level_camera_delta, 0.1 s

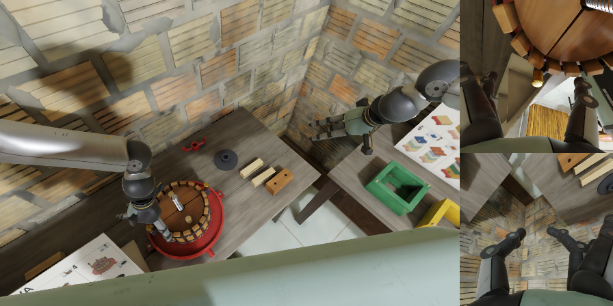R 363 543 437, -3 91 42, -100 0 -7, 34, tips 0 -27 145, 23 103 129, 0 25 146, -23 98 133. L -260 701 170, -16 96 -22, 90 5 -44, 126, tips 0 76 145, 23 -103 129, 0 -74 146, -23 -101 131. Base. Camera 872, 0 84 54, 100 0 0

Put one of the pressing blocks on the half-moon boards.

R500500500500500500501t500500500i500500500m500500500r500505495 L500494500t500501500i500500500m500500500r500498498 B500500500
